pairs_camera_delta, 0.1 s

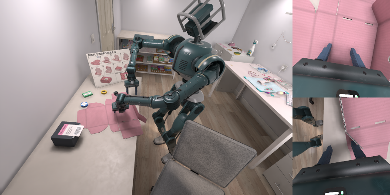R -121 -29 1154, -3 88 47, -93 15 -34, 60. L -199 97 1017, -24 41 88, 95 -12 31, 60. Base. Camera 1551, 10 -79 -61

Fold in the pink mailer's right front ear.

R: position x=-13 y=+13 z=-19 rotation rx=+0.0 ry=+0.0 rz=+0.1 grip=+1 | L: position x=+1 y=+8 z=+7 rotation rx=-0.5 ry=+0.1 rz=-0.2 grip=+1 | base forward=+0 left=+0 turn_left=+0.0
